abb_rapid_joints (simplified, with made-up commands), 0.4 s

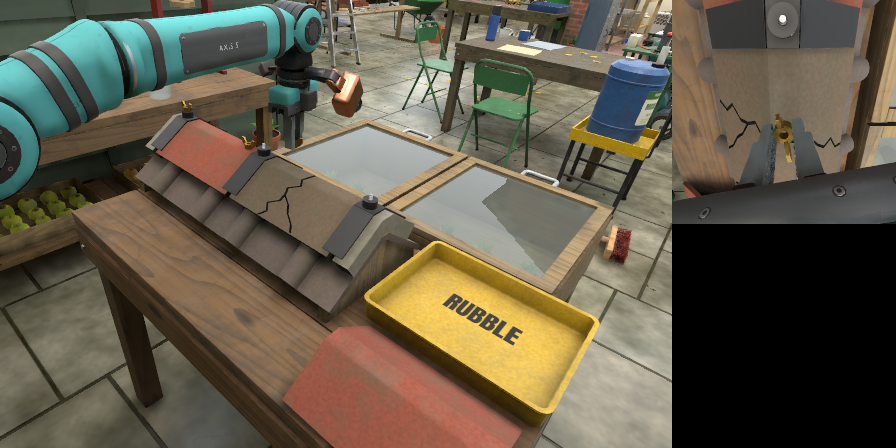R joints -4 20 69 0 91 84, 857 51 251, 0 0 -100, 99 16 0, 18. Base. Camera 216 -544 618, 68 49 -55, 62 -78 6
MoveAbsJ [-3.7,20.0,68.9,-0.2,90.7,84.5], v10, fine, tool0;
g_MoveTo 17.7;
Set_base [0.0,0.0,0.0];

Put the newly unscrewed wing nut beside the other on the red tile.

MoveAbsJ [-14.3,23.7,63.5,-0.1,92.3,104.0], v400, fine, tool0;
g_MoveTo 0.0;
Set_base [-0.1,0.0,0.0];
